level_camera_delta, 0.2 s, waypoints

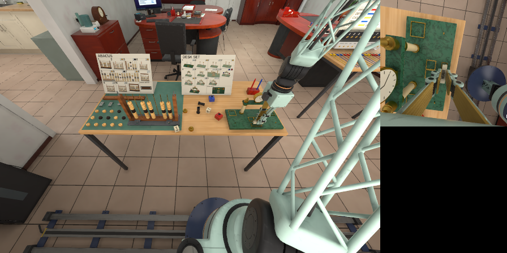R 445 611 535, 0 100 0, 1 0 -100, 15. Base. Camera 1447, 0 79 62, 100 0 0

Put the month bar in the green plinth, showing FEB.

R500503501500500500493 B500500500
